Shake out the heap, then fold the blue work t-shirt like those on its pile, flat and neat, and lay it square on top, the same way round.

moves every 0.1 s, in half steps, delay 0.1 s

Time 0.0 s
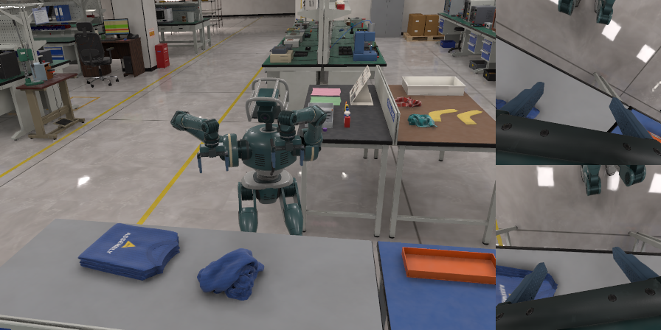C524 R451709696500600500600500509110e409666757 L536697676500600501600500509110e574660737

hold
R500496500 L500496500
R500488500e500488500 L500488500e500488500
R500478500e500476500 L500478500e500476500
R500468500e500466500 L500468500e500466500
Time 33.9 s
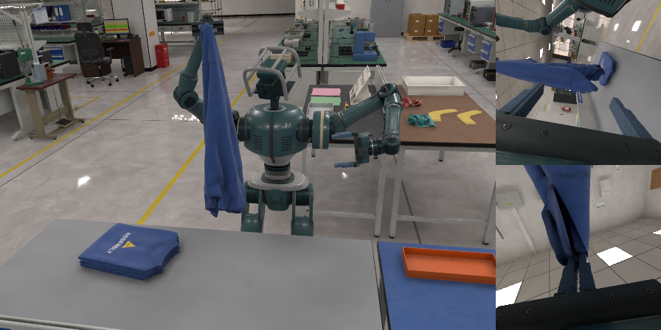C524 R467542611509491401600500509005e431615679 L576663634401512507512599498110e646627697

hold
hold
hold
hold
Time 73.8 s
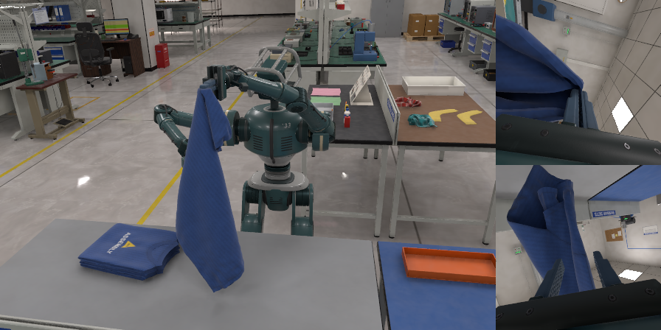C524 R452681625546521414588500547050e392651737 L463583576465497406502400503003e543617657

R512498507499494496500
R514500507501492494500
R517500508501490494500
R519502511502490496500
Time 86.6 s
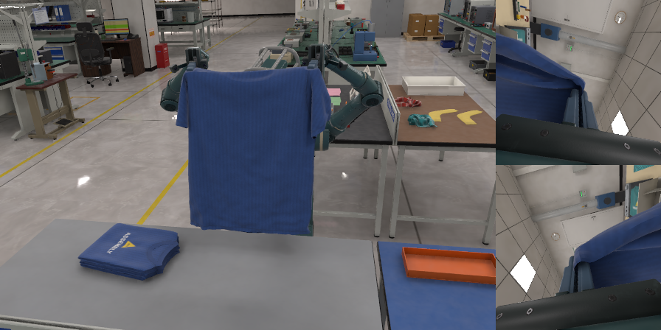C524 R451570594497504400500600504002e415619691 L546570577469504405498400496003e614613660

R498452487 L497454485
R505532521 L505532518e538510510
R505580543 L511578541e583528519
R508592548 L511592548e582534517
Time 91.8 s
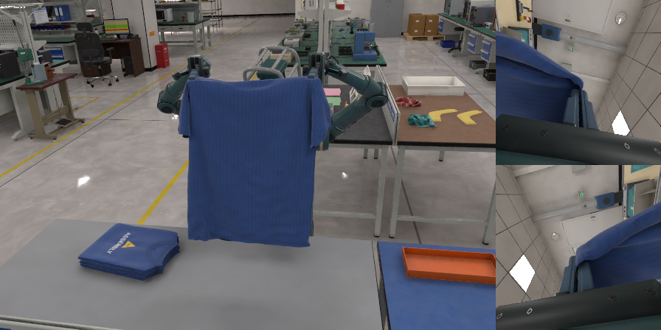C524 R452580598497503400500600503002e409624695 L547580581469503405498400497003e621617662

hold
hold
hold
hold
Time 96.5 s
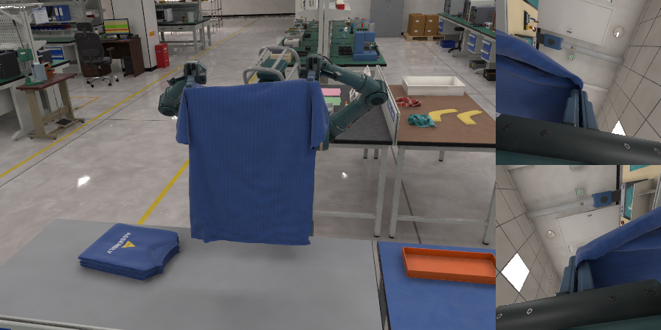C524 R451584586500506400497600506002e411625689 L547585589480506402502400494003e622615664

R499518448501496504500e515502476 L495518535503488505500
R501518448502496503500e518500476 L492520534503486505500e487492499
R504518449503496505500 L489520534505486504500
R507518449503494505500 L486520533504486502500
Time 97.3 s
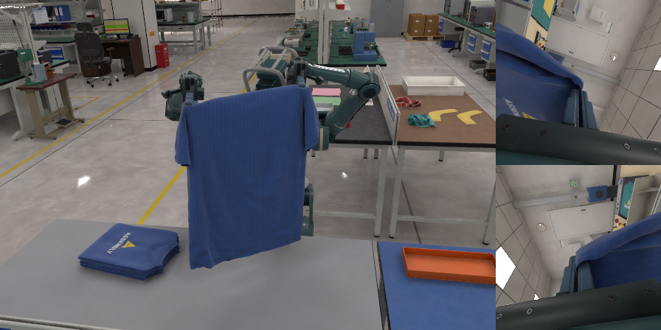C524 R453593563507512401489599511002e421627676 L542593604499511401510401489003e614608667

R518518452501496504500 L475520531503488505500e462478508
R520520451502496506500 L474520530505488504500
R521518452503496505500 L471520529505486504500
R524520453503496505500 L469520528505486504500
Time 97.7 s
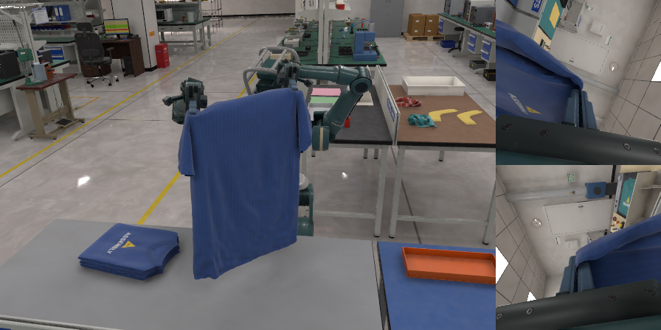C524 R458597552511514402485598512002e429629668 L536597611509514401514402487003e606603669

R528518455503496505500 L465520526505486504500
R527520458503496505500 L466520525503486505500
R526516463501496504500 L468518521503486505500
R522514468501498504500 L472514519502490503500
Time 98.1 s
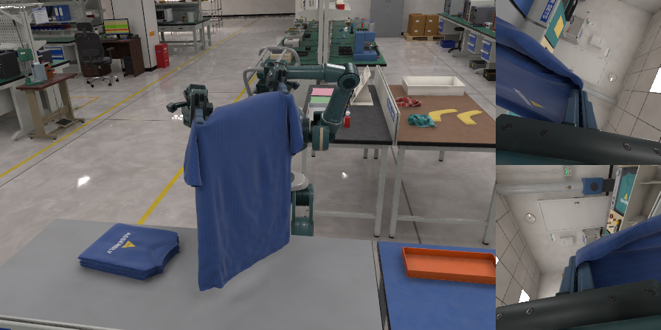C524 R464602543514517402481597514002e441630661 L529602616519518403519403486003e594599670

R518510476502498503500 L477510513502492503500
R513508484 L485508510
R507504493
L497502502500500500500
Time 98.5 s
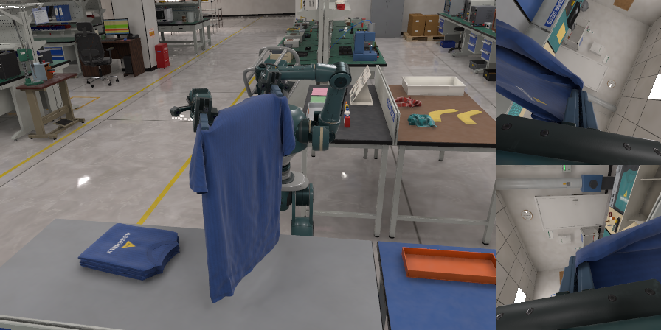C524 R467604538515518403479597515002e451631657 L525604619523520405522403485003e586598670

hold
hold
L501498502
hold
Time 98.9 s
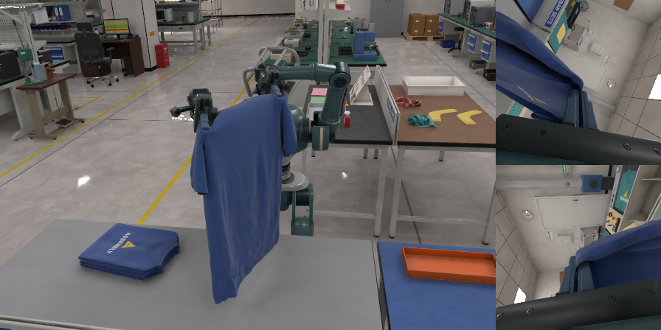C524 R467604538515518403479597515002e451631657 L524604619524520405522403485003e586598670

hold
hold
R499500498 B500501501
B501504505
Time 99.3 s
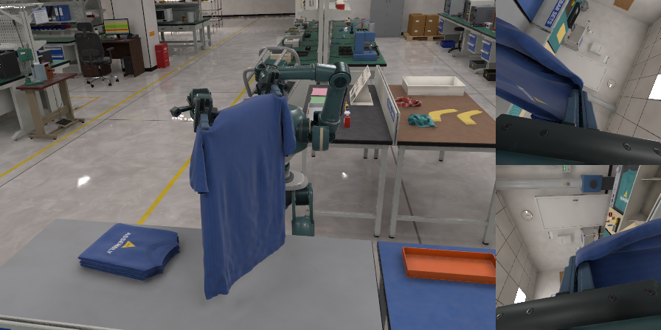C524 R467604538515518403479597515002e451631657 L524604619524520405522403485003e586598670

B501509511
B502515518
B502520524
B503524529
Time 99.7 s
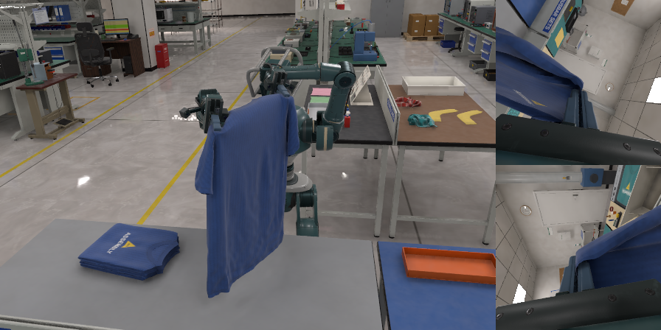C524 R479604535519518404479597514002e457631653 L533604618528520406522403486003e591598671

B503528534
B503531538
B503534541
B504536543
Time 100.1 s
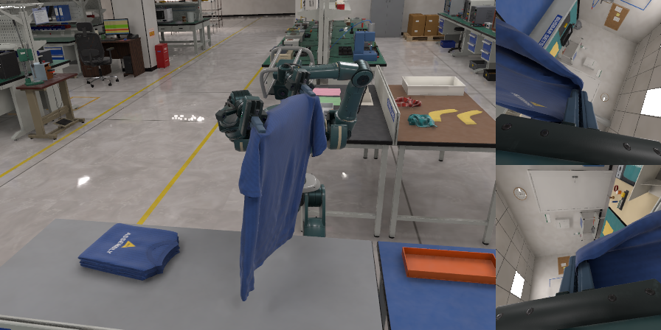C524 R513604527529518406477597512002e477631644 L557604616537520409523403489003e608598675

B504536543
B503535543
B503534542
B503533540
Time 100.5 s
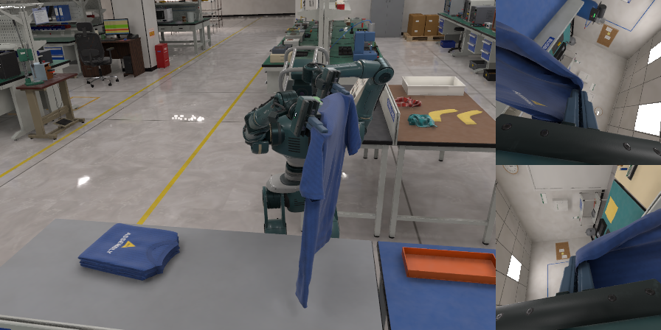C524 R555604523541518411476597509002e504631634 L587604617549520415525403492003e629598682

B503530536
B503527532
B503523528
B502518522
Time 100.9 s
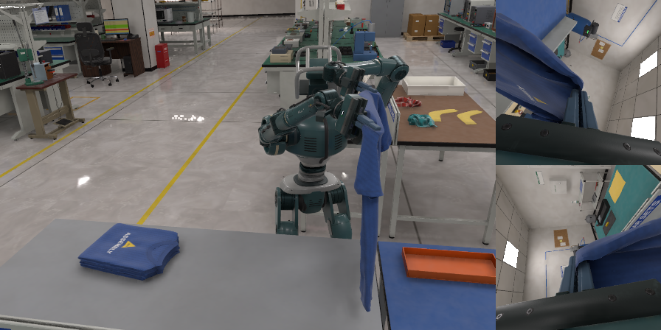C524 R589604525551518416475597506002e527631629 L611604621558520421526404495003e647598691

B502513516
B501507509
hold
hold
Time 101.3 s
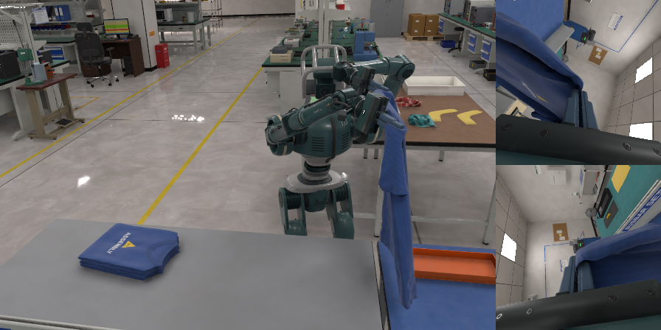C524 R602604526554519418475597505002e538631627 L621604623561520423526404496003e654598696

hold
hold
hold
hold
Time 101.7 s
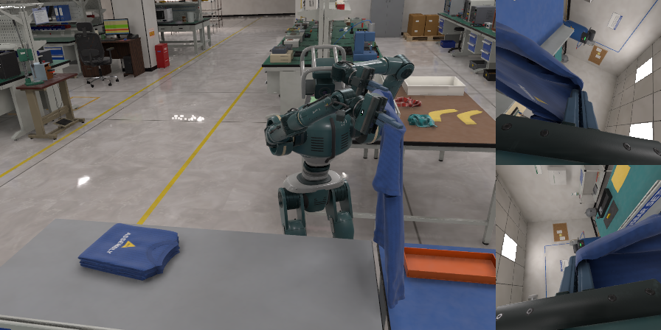C524 R601604526554518418475597505002e538631627 L620604623561520423526403496003e654598696

hold
R500500500
L500500500
hold
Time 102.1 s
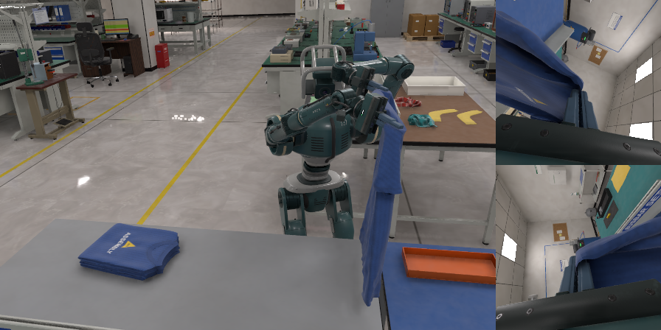C524 R601604526554518418475597505002e538631627 L620604623561520423526403496003e654598696

hold
hold
hold
hold
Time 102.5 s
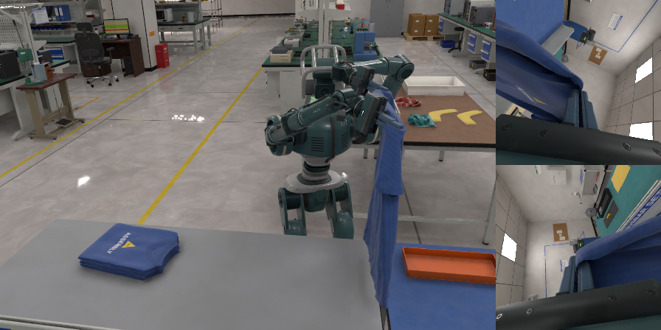C524 R601604526554518418475597505002e538631627 L620604623561520423526403496003e654598695

hold
hold
hold
hold
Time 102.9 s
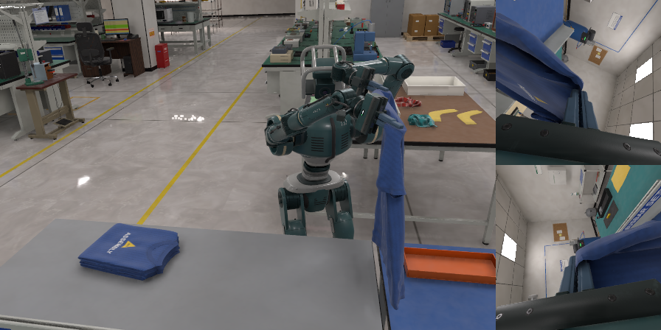C524 R601604526554518418475597505002e538631627 L620604623561520423526403496003e654598695

hold
hold
hold
hold
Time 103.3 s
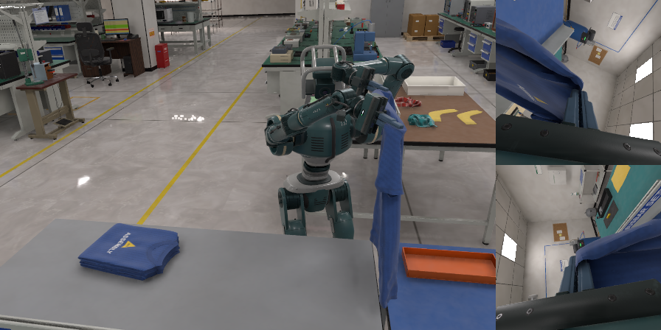C524 R601604526554518418475597505002e538631627 L620604623561520423526403496003e654598695

hold
hold
hold
hold
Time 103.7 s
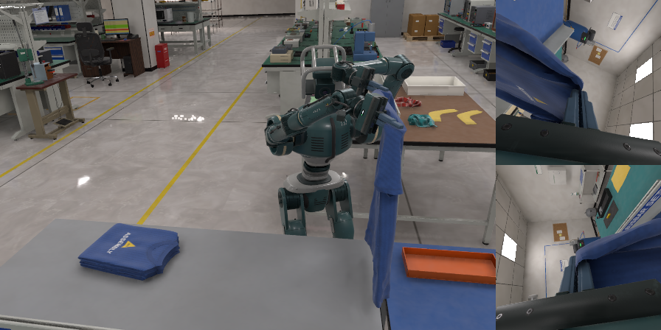C524 R601604526554518418475597505002e538631627 L620604623561520423526403496003e654598695

hold
hold
hold
hold
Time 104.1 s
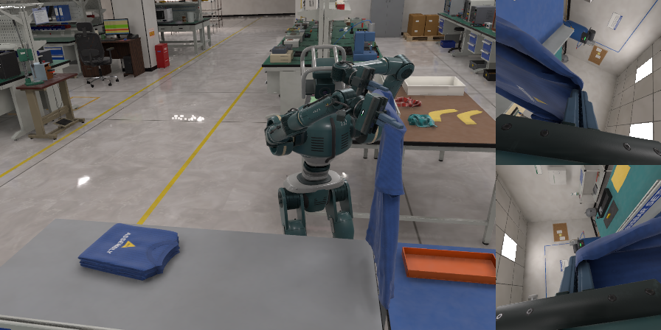C524 R601604526554518418475597505002e538631627 L620604623561520423526403496003e654598695

hold
hold
hold
hold
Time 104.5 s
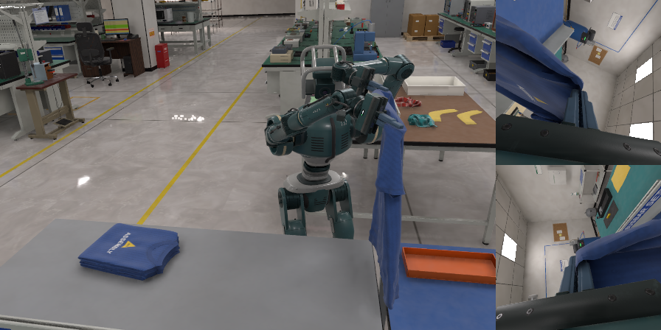C524 R601604526554518418475597505002e538631627 L620604623561520423526403496003e654598695

hold
hold
hold
hold
